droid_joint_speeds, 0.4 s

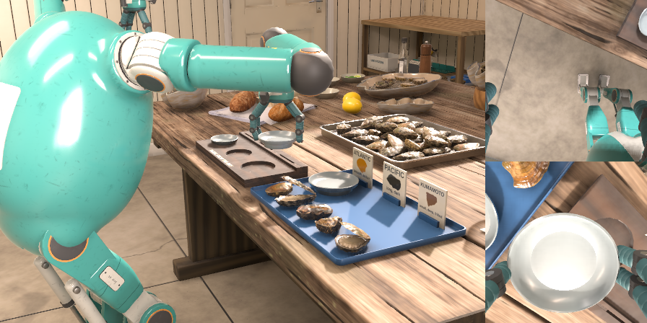R joints 71 80 -41 127 -90 95 129, 401 -262 118, 0 0 -100, -41 91 0, 95, tips 0 -60 145, 12 52 146, -12 52 146. L joints 120 96 -60 123 -57 106 -29, 355 279 330, 0 0 -100, 0 -100 0, 126, tips 0 75 145, 12 -74 147, -12 -74 147. Torso joints 411. Base. Camera -635 -1291 531, 63 71 -31, 74 -67 -4

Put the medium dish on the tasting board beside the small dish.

[0.44, -0.77, -0.34, -0.20, -0.21, 0.23, 0.39, 0.36, 0.000, 0.000, 0.000, 0.000, 0.000, 0.000, 0.000, 0.000, 0.000, 0.00, 0.00, 0.00, 0.00, 0.00, 0.00, 0.00, 0.00, 0.000, 0.000, 0.000, 0.000, 0.000, 0.000, 0.000, 0.000, 0.000, 0.001, 0.000, 0.000, 0.000]
